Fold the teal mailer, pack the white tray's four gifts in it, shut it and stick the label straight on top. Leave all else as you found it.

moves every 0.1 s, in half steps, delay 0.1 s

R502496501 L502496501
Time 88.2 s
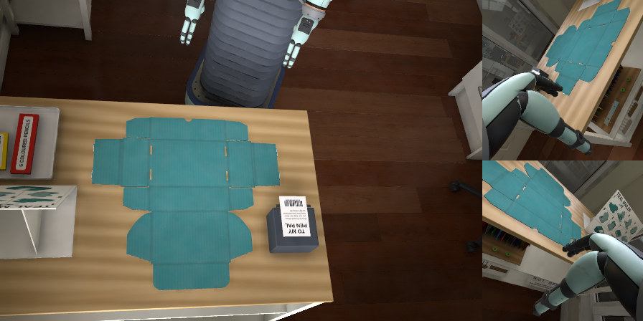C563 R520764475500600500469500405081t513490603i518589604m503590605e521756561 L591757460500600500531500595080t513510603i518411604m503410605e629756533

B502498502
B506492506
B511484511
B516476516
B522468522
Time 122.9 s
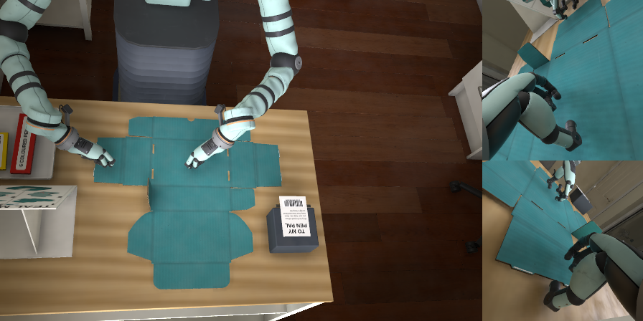C563 R464805382519598493591479465025t513513590i513566591m505537562e400766455 L533805388500600500578500562025t513487591i513434592m505463562e592772461

R516500503500500500500 L499520502
R513500503t502499500 L495516503
R510500500t502500500 L489516501t501499500
R508500499t504501500
hold
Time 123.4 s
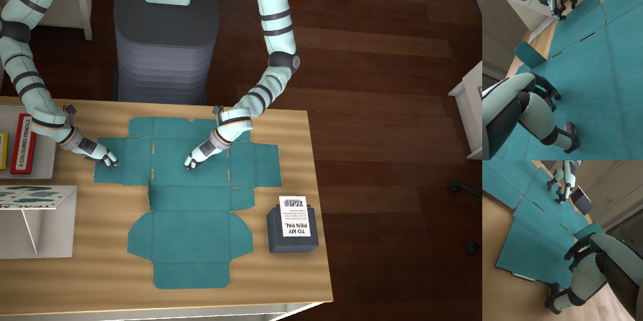C563 R466806382519598492592479466027t511511591i513566591m505537562e402766455 L532807388501600500578499562025t511488590i514436590m505463562e591772461

Lt503499500i499497502
R507500501t504503500 L499516502500500503500t503499500
Lt504499500i499496502
Rt505504499
R507498501 Li499495502
R507494501500502497500t506504499 Lt504500501i499495503
R507490501499502494500t506504499 Li499494503
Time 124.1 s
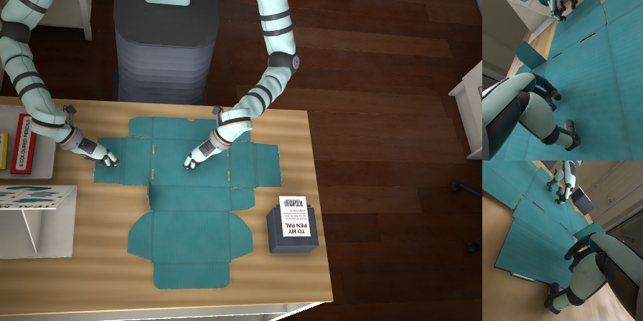C563 R466806382519598492592480466027t512511591i513566591m505537562e401766455 L532807388500600500578500562023t512486590i514437590m505463562e590773462

R507482501496500489500t506505498
R506476502494500485500 Lt504501501i498493503
R507470504494502479500 Li498492503
R509468502494502479500t506505497
R509480502496502486500t506505498 Lt504502501i498491503
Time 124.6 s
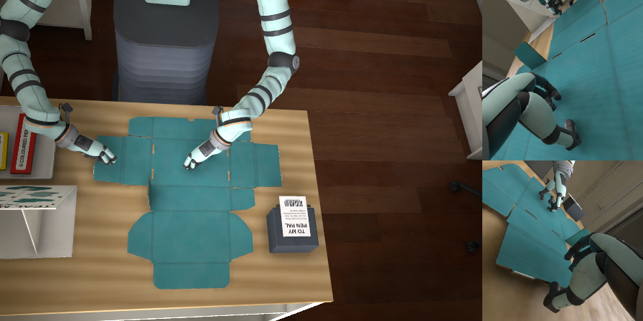C563 R466801382530595489589468467026t513512591i513566591m505537562e400767457 L532807388500600500579500562023t513486590i514437590m505463562e591773462

hold
hold
R509500502 Li498491503
R510498500498500499500t504502499
R513490503496500492500 Li498491504
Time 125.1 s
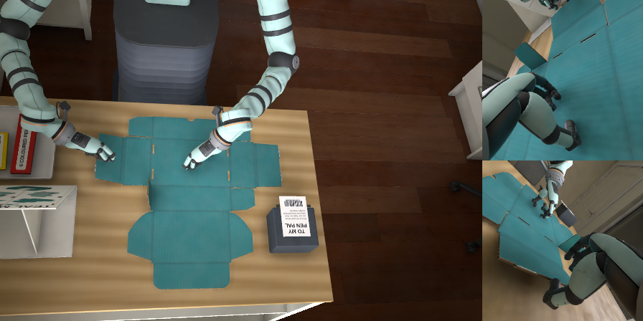C563 R466798382535593487587463467024t514515590i513566591m505537562e400768459 L532807388500600499579500562024t513486590i513435591m505463562e590773462

R517482504496500486500t503501500 Lt505502501i498491504
R520476504496500483500 Li498490504
R523476503496502486500t503500500
R524478502496502492500t503500500
R527480502t503499500 Lt504503502
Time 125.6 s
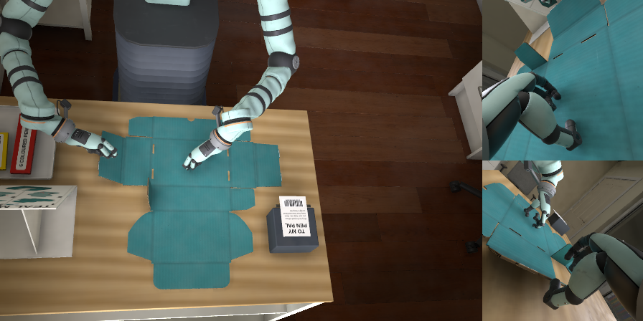C563 R469793382544588483583453469023t514515590i513566591m505537562e401770460 L532807388499600499579501562024t514487590i513435591m505463562e590773462

R530484501502500501500t502499501 Li498489504
R527488502503500505500t502498501
R519494502
R510498500t502498501
Rt502498501
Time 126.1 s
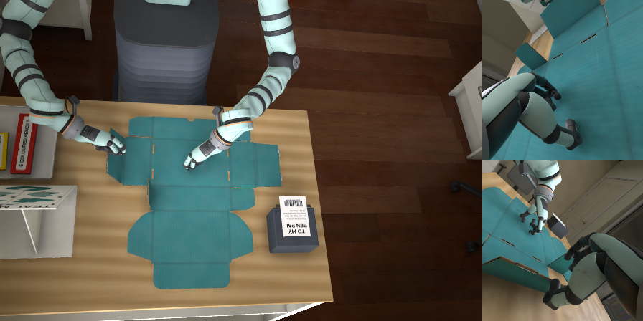C563 R475789383542589484583455469024t514514590i513566591m505537562e401768457 L532807388499600499579501562024t514486590i513435591m505463562e590773462

Rt502498501 Li498489503
Rt502498501 Lt503504501
Li498488503
R503504500502500501500
R493510499504500508500
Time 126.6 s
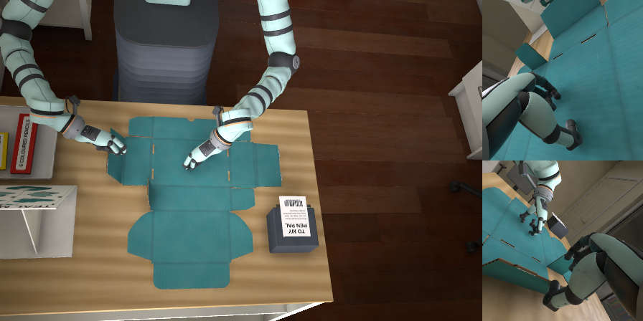C563 R475788383543589484583454469025t514513590i513566591m505537562e401768457 L532806388499600499579501562025t514487591i513434591m505463562e590773462

R483516499506502515500 L505518504t502504501i498490503
R478518498506502518500 L506518502
R476518498508500519500 L506512502i498491503
R466522498511500522500t499500500 L506484502i498492503
R458520497509500523500t498501499 L506452502
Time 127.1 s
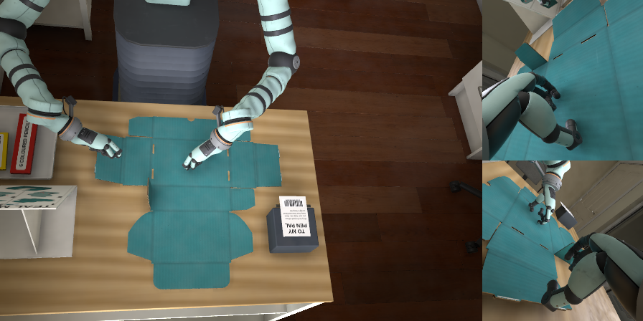C563 R469793382530595489588468466027t516512591i513566591m505537562e399764455 L532806388499600499579501562026t514487591i513432592m505463562e591773462

R473474498506500515500 L504438511501496498500t499499500i500502500
R494424508 L507448526500490500500t498497499i501508498
R516418528 L512468539500484500500i502508497
R535438549 L516486547500480500500i501505498
R548466565e494502511 L515496548500478500500e514518540
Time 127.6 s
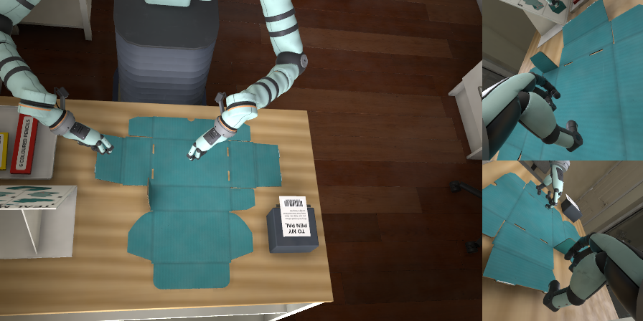C563 R465784384519598493591479465026t514513590i513566591m505537562e393755452 L534795393500600500574500568027t514488591i513432592m505463562e596770463

R554488576 L515500548502478501500e511520540
R559500580 L513500547502478501500i500501500e512516539
R556508577 L514498545501480498500e511514537
R544534562 L515498548501480498500
R530564543 L515504548500480500500
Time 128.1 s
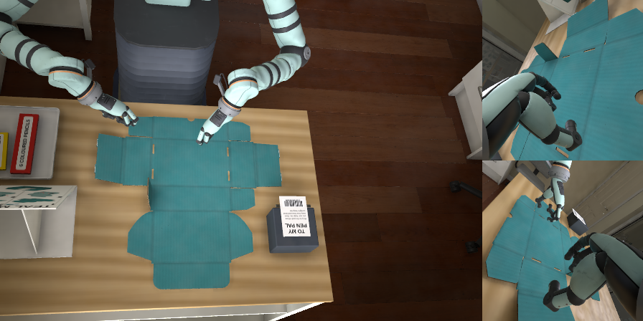C563 R479781404519598493591479465026t514513590i513566591m505537562e392758456 L538795406500600500558500582025t514487591i513434592m505463562e601775474

R513584521 L511516540500482500500
R504586508 L509526530501486498500
R500554503 L506518518501492498500
L502504507
hold
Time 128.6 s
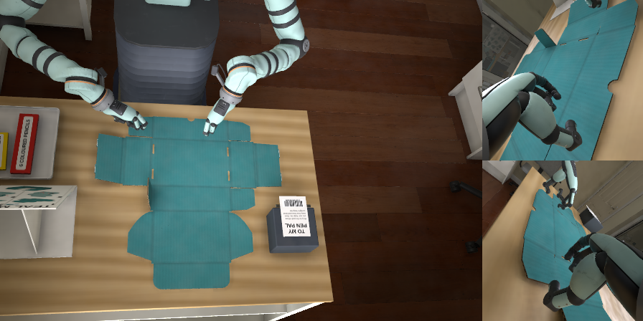C563 R483800410520598493591479465026t514513590i513566591m505537562e396768464 L541799415500600500545500589025t514487591i513434592m505463562e601778485

hold
R502512501497500500500 L499518502
R504528501 L499534502
R507526501499500502500 L500530503
R509518502e516516506 L500524503
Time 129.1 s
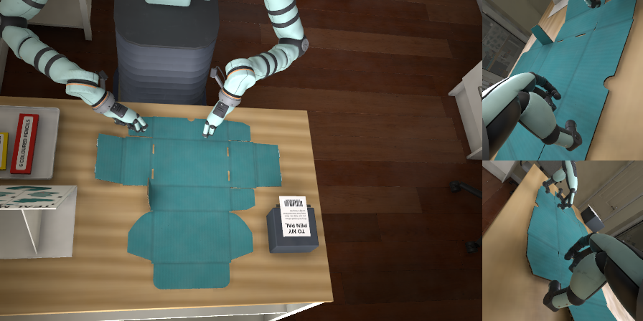C563 R484803409520598492591479465026t514513590i513566591m505537562e397770465 L541803415500600500545500589025t514487591i513434592m505463562e601779487

R512510502 L499522502
R515502504 L499520502
R513498503t501500500 L495518503502500501500
R510498500 L487518503
hold
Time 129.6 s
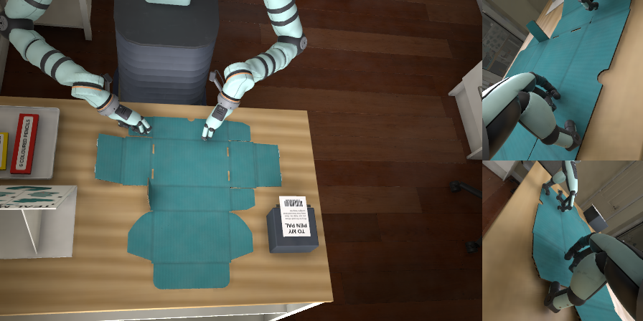C563 R486806410519598492592480466026t512512590i513566591m505537562e400772465 L540807416500600500545500589025t512487590i513435590m505463562e600780488

Rt503502500
R506498499 L497516500t505501501i500498502
Rt504503500
Rt503503500 Lt506501501i499497502
hold
Rt503504499 Lt507501501i499496503
R506494499500502497500 Lt508501501
R504490501499502494500t503505499 Li499495503
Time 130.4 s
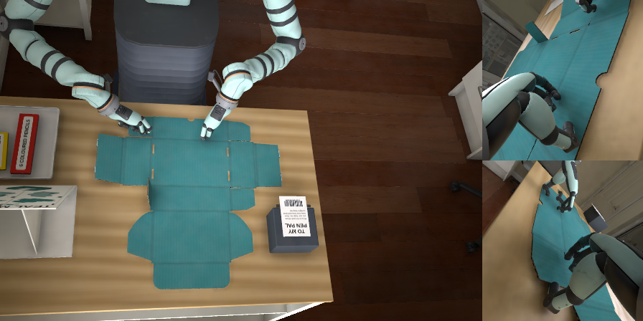C563 R486806410519598492592480466027t513511591i513566591m505537562e400772465 L539807415500600500545500589024t510487590i514436590m505463562e599780488

R504482501496500489500 Lt508501501
R504476501494500485500 Li499494503
R506470502492500481500 Li499493503
R506468502492500478500 L496516502500500500500t507502501
R510470500494502482500 Li499492503
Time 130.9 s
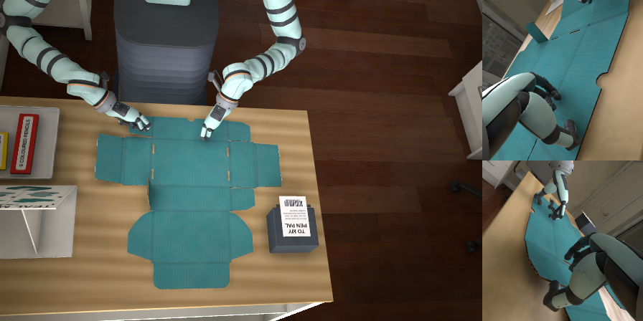C563 R487801410529595488589468467025t513513590i513566591m505537562e398772468 L539807415500600500545500589023t513486590i514437590m505463562e600780488

R514472501496502486500
R520472501498500493500 Li498491503
R523474501 Li498491504
R517484501t501501500
R507494501500500500500 Lt506503502i498490504
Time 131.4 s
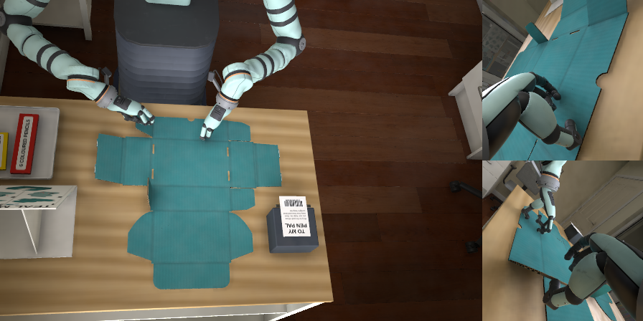C563 R491793410538591485585459468024t514515590i513566591m505537562e399773468 L539807415500600500546501589024t514486590i513436591m505463562e599780488

hold
hold
Rt500500501 L499518502i498489504
Rt499499501
R500500497 Lt504504502
Li498488504
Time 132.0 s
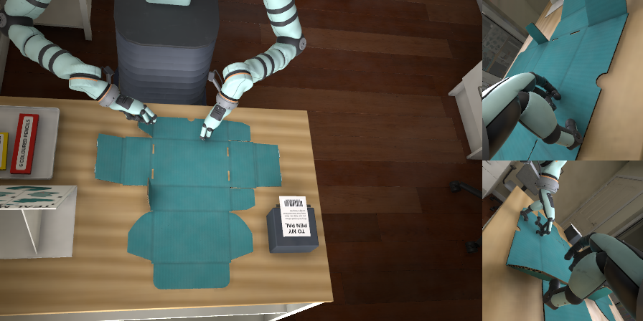C563 R491793410538591485585459468024t514514590i513566591m505537562e399773468 L539807415499600499546501589024t514486590i513436591m505463562e600780488

hold
Rt500499500
Li498487504
R503500500500502503500t499499500 Lt503505502
R517500498501512508500 Li498487503
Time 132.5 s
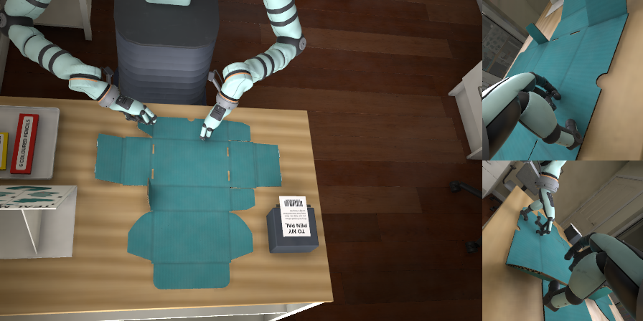C563 R491793410538591485585459468026t514513591i513566591m505537562e399773468 L539807415499600499546501589024t514486590i513435591m505463562e600780488

R531496497501524514500
R541492495502530517500 Li498487503
R543492494502532517500t501501499
R545494496502534517500e588540500 L502518501
R545498496500534516500 L503518503
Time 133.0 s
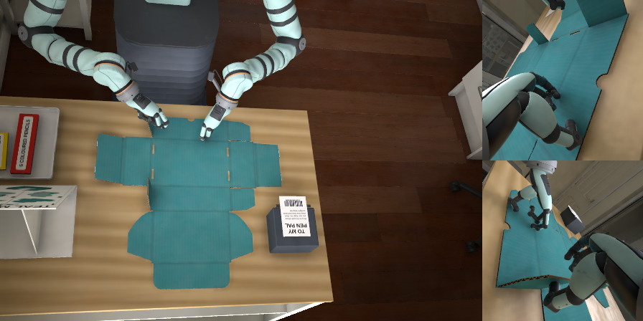C563 R500793409520596479580471447026t513513590i513566591m505537562e412780467 L539806415499600499546501589025t514486591i513433591m505463562e599780488

R545506496498534512500t502500500 L506518502t503505501i498490503
R544512497495534506500 Lt503506501
R537520499493532505500t503500500e557516519 Li498492503
R531524500493528505500e535506505 Lt502507501
R527526499495516503500e514498493 L504520501i498493503
